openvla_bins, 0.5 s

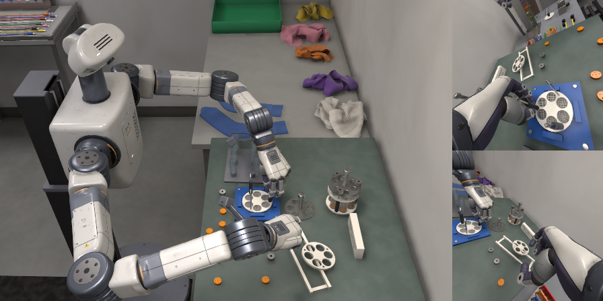R 127 217 1108, 5 53 85, 83 -49 25, 25, tips 16 19 106, 16 74 108, 7 43 74, -10 40 66, -21 39 60. L 135 123 1400, 2 77 64, -47 -56 69, 13, tips 14 -32 125, 24 -59 126, 6 -60 125, -10 -41 61, -22 -40 55. Camera 1069, -4 -76 -65

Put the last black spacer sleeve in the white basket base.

128 128 128 128 128 128 66 128 128 128 128 128 128 128 128 128 128 128 128 128 128 128 129 73 113 127 121 121 73 129 128 128 128 126 128 128 127 128 128 129 131 129 130 130
